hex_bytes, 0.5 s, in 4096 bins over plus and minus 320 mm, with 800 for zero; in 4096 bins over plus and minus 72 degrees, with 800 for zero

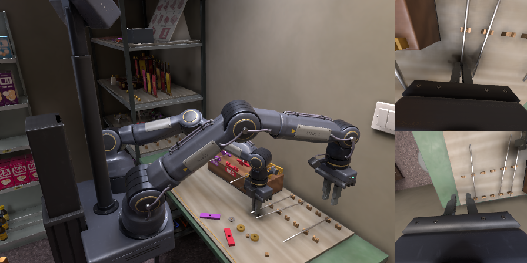R 411 532 733, 0 100 0, -40 0 92, 23. L 216 690 883, -1 100 0, 50 0 -87, 5. Base. Camera 1522, -1 37 93, 100 2 0

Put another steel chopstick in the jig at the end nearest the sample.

800800800800800800CB280180276C800800800FF6800800800
